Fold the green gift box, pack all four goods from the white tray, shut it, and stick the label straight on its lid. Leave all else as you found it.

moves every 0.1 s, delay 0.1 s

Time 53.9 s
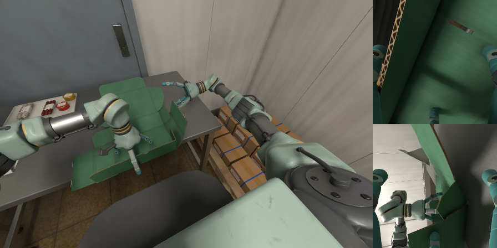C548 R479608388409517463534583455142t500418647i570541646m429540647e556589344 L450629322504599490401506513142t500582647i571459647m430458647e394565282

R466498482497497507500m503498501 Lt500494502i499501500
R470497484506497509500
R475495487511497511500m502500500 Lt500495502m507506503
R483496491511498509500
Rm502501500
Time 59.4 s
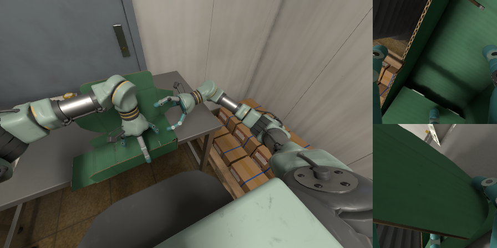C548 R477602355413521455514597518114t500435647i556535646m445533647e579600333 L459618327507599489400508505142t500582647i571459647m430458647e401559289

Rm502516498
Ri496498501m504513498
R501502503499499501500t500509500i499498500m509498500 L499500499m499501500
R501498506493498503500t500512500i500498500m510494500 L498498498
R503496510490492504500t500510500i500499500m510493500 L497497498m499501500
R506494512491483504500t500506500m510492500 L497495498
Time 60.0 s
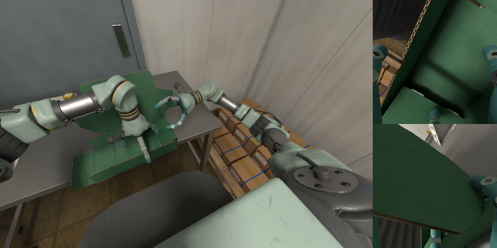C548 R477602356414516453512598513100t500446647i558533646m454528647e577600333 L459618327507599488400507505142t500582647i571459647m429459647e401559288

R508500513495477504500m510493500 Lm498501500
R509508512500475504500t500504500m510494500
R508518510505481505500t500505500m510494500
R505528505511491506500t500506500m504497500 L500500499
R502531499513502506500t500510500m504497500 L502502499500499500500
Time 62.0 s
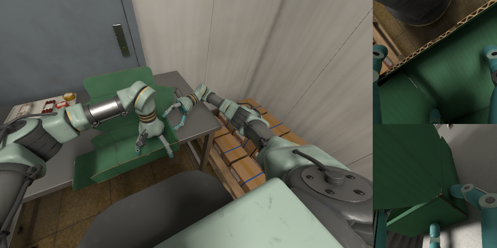C548 R478617363425519436497594533066t500467646i530517647m451528647e558594341 L472625331507599488408501460142t500582647i571459647m428459646e414567294

R497499498502499500500t500499501m517490500 L510497510500496501500m499498499
R497498497m518490499 L509497510
Ri496500499m518489498 L508497509
R496497496m519489497 L506497507
Ri493500499m519488497 L504498505i500500501m495489496
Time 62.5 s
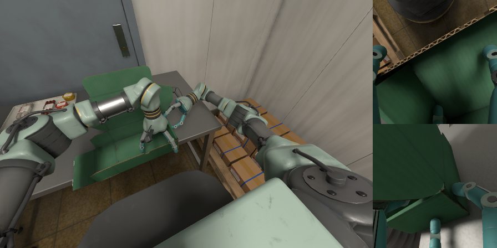C548 R478617364426521436497594535062t500466647i534517647m462523647e557593341 L475624335506599488410500455142t500582647i572459646m431469649e418566296

Ri492499499m519487497 Lm493486495
Ri490499498m518487496 Li498501501m493483495
Ri489499498 Lm492481494
Ri488498498m514489497 Li497500501m492479493
Ri488498498 Lm491478493
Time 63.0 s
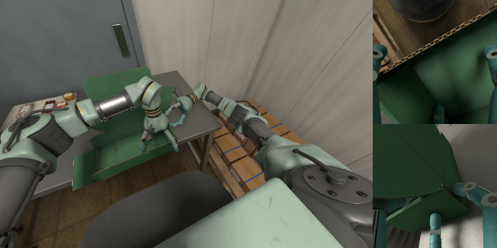C548 R478617364426522436497594535052t500466647i534518647m474516645e557593341 L475624335506599488411499455142t500582647i572460646m430470648e419565296

Ri488498497m509492498 Li498499501m491477492
Ri487498497m506494499 Lm491478492
Rm503496500 Lm492478491
Ri487498497m502497501 Li497500501m493479491
Ri487498497m500498501 Lm494482491
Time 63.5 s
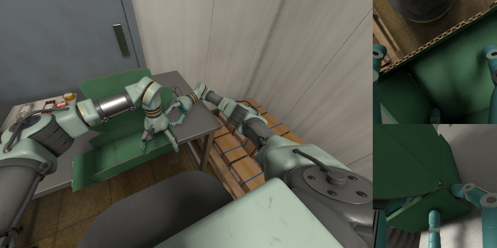C548 R478617364426521436497594535048t500466647i531518647m478512644e557593341 L475624335506599487411499455142t500582647i572459647m428459647e419566296

Rm499499502 Li496500501
Ri487497497m498501502
Ri487497496m497502502 L500498504
Rm496502502 L499498506
Rm496503503 L498498508
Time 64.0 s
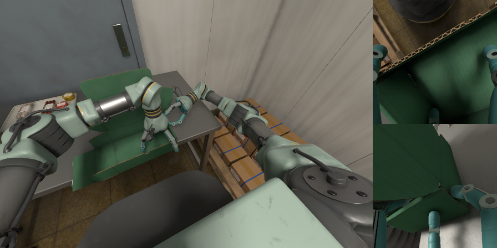C548 R478617364426521436497594535048t500466647i529518647m475513645e557593341 L475624336506599487411499455142t500582647i572459646m432458647e419566297

Rm495503503 L498498508i496499501m491484492
Rm494504503 Lm489484492
Ri489495497m493504504 Lm488484491
Ri490494496m492505504 Lm487485490
Rm491505504
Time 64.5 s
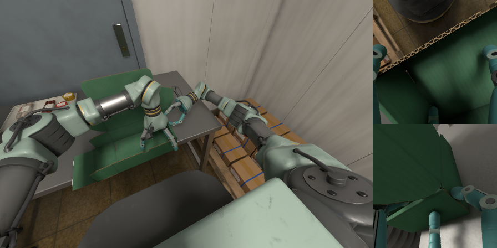C548 R478617364426521436497594535049t500466647i528519646m475514645e557593341 L475624337506599487410499456142t500582647i572459646m432458647e419565297

Ri490493496m490506504 Lm486485490
Li495499502m486485490
R496503493i491492497m489507505 Lm486486490
R496506493499500500500m488507505 Lm487486489
R496511493m489506504
R495514493i491494497m491506503 Li495500502m488486490
R495517493m494505502 L501499502
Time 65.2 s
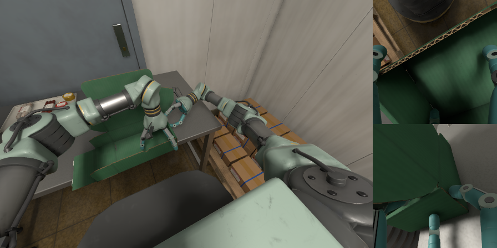C548 R478619364426522436497594535053t500466647i529513646m466517648e556593341 L475624337506599487410500456142t500582647i571459646m428458646e419565297

R496518493i491498498m497505502
R496517493t500502499i492500498m499504501 Li495500502
Rt500505499i492500499m501504501 L501500502m490487492
R496512493t500507498i493503499m506500498 L501501502
Rt500512497i490501498m514495496 Li494500502
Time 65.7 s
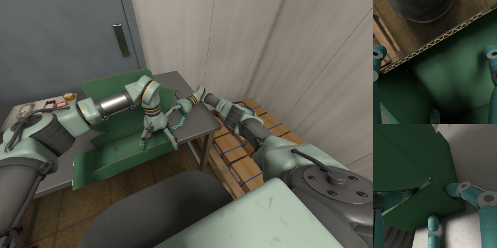C548 R478622365426520436496594534060t500457648i529510645m464518648e554594342 L475625338506599487410500456142t500582647i572459647m427458646e420565297

R496510493t500520495i483497496m522490493 L500502502m491487493
Rt500528492i475492490m530485488 L500502503m492487493
Rt500533489i469489485m534483484 L500503503
R496510493t500532490i470489486m526486488 L500503503501502500500i494501501m493487493
Rt500528492i474491489m511494497 L500504502
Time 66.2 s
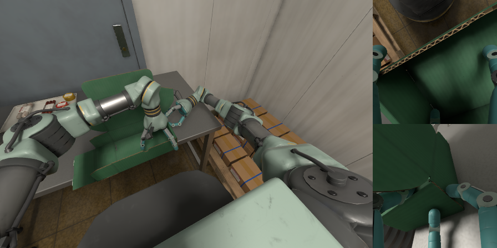C548 R477622365426519436496594533035t500460646i526511644m493504635e553594342 L475625338507599487410500456142t500582647i571459646m427458646e419566297

Rt500523493i479492492m496502505 L501504502
R499512493501500498500t500519495i485495495m490506508 L501504502m494488494
Rt500516497i489498497m486508509 L501504502i495500502
Rt500514498i491499499m484510510 L501504502m495488495
Rt500514498i492500499 Li495500503m496488495
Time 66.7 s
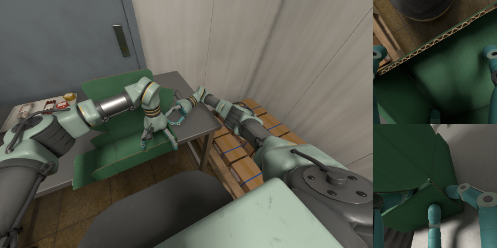C548 R478622365425519437496594534038t500458647i527511645m491505636e554594342 L475626338507599488410501456142t500582647i571459645m425458645e419567297

Rt500514497m487508508 Lm497488495
R497511493t500515497i490500498m490506507 Li493501504m499488496
Rt500516497i489499498m492505506 Li491502504
Rt500517496i488499497m494504505 Li489503505m500488497
Li488503505m501488497
Rt500522495i482496494m500500502 Li487503505
Rt500531490i472490487m510495496 Lm502488497
Rt500533489i470489485m513493495 L501504501i486503506m503488498
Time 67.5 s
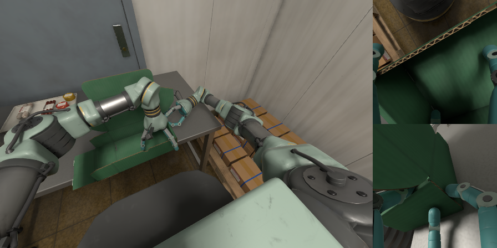C548 R478622365425519437496594534043t500457647i528510645m486508639e553594342 L475626338507599488411501455142t500582647i574458645m425459645e419567297

Rt500533489 Lm504488498
Rm510495496 Li485503505
Rm506497498 Li484504506m505488499
L500504502i484504506m506488499
Rm502499501 Li485503505m507488499
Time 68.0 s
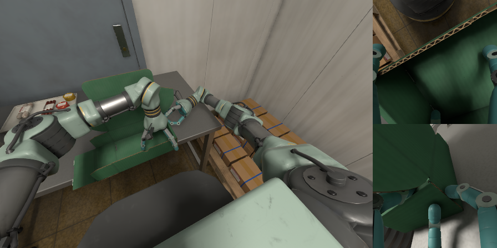C548 R477622365425519437496594534033t500459647i526510644m496502634e553594342 L475626338508599488411501455142t500582647i573459646m425459645e419567297

L500505502i484503506m508488499
hold
Li484503506m507488499
Li483503506m507488499
Li482503506m507488499
L500506502i481503506m508488499
hold
Li482503506m507487499
hold
Li482503506
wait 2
R501503496500499498500t500520495i482493493m500500501 L496499490500500502500t500493500i493501503m508498500
R503494499t500503499i497499499m500500501 L491491479t500488500i497500501m511504500
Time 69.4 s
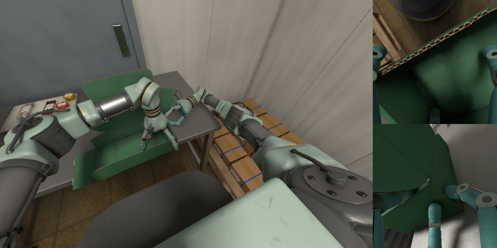C548 R477622365425519437496594534032t500459647i526510644m496502634e553594342 L475626338508599488410502456142t500580647i572459646m432460647e419567297

R508483504499500498500t500499500i501500500m499501500 L480475470500505501500t500489500i499501501m509506500
R515473509498502498500t500498500i502501500m498501500 L469457467500513499500t500491500m507508500
R533467516495508496500t500496500i503502500m497502500 L459443467501520498500t500494500m508507500
R548470519492512494500t500491500i511508501m482510507 L453440467501523497500t500495500m509506500
R549476509491515490500t500484500i517513502m467519511 L454450470502521497500t500496500m509506500
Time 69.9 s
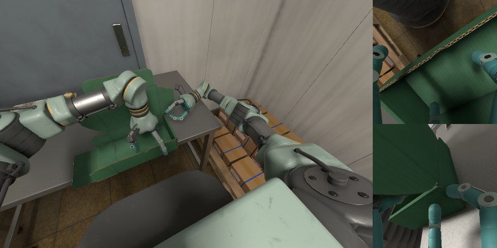C548 R486614369422520440501595530044t500454647i530513645m491505636e563591342 L464611326507599488404503471122t500565647i571460647m447469647e404556290

R540479494492515488500t500480500i521516502m461522510 L458463474503516497500t500495500m509506500
R527479479494514486500t500488500m470517505 L462474477504513497500t500495500m509506500e463487470
R520479472494515484500t500497500m483510501 L462479478505510497500t500495500m509505500e463493468
R512478468494518479500t500503500m492505500 L459484477507509496500t500496500m504502500
R505478465492522474500e554476481 L456487476508507495500t500496500m503502500
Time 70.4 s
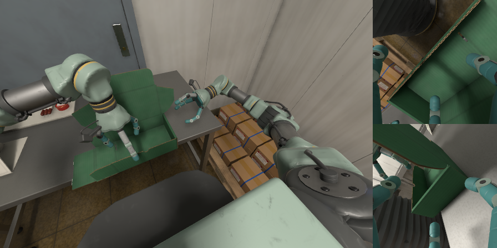C548 R498607365416531455526595518102t500438647i551529647m450529647e588590334 L448600317509599493401508489108t500558647i571460647m459477647e388550277

R499479463491525471500i501501500m498501500e547465488 L453492474509506494500t500495500
R495481463490527469500 L452494474510506493500t500495500
R492481467490528469500 L452493475510505493500t500495500
R490483470490529468500 L452494476510505493500t500496500
R488484472490530467500 L452498481509503493500t500497500
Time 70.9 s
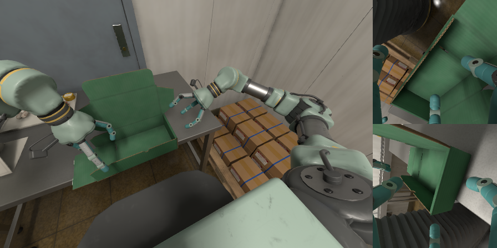C548 R496601353424562478564576492103t500440647i552530647m449529647e602576332 L430597308518598505402518499102t500550647i571460647m461478647e372552255

R486484471489533464500 L450507490508499493500t500497500
R485483471488536462500 L448515500508494492500t500497500
R480486475486544465500 L447525512506489491500
R473492481486553472500 L447532523505484490500t500498500
R465499486486562480500 L448539531504481489500t500499499i496502501m504502499
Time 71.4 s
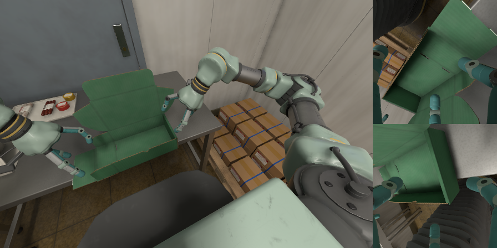C548 R491596344455589497575536444103t500440647i552530647m449529647e585563344 L410603309528595517405529494099t500547647i571460647m461478647e365560237

R458504491488569487500 L447543536504479489500t500490498i484509504m515508496
R454507494489573491500 L447544538504478489500t500499500i495503499m500499500
R452509496490575493500 L446545539504477489500i494503498m495497501
R451510496490576494500 L455538533503481491500i497502497
R451510496491577494500e413493500 L471525521502487494500i493504498
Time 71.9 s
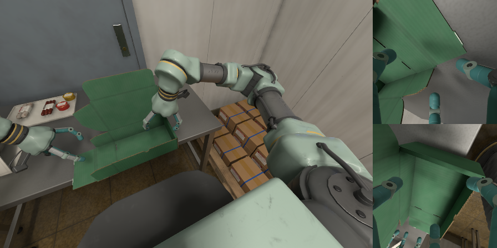C548 R474600342476596516498516401103t500440647i552530647m449529647e554560350 L390620324536588530416544469088t500544647i559466647m462478647e366571236

R460508497493564495500e428490496 Li491505499
R475504497496542497500e455489496 L497502502i490506500
Li489506500
Li489506500
L503498500t500494499i494503500m507504499
